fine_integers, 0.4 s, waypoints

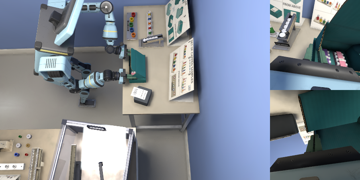R 579 -200 900, 97 2 -26, -3 100 -1, 3. L 581 8 899, 92 -2 -38, -4 -100 -3, 18. Base. Camera 656 -1003 2686, -4 36 -93, 100 -1 -5
57895,-19963,89962,-324,18327,106,280,58079,763,89931,-26086,749,-17443,1757,0,0,0

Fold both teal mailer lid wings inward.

58014,-19963,89996,-266,18305,97,415,56876,858,90503,-26086,749,-17443,1774,9,-2,-1
